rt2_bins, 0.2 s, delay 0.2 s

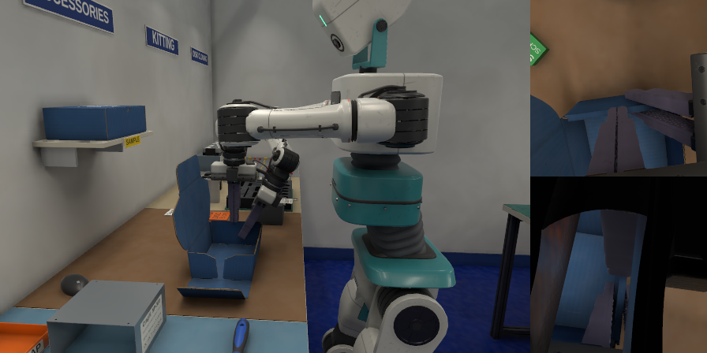R 389 -109 41, 48 0 -88, 0 -100 0, 13. L 417 -105 91, 1 -2 -100, -100 0 -1, 0. Base. Camera 244 946 449, 8 -97 -21, -100 -8 1

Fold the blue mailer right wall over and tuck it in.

0 128 129 128 128 128 128 244 128 128 127 128 128 128 245 128 128 128
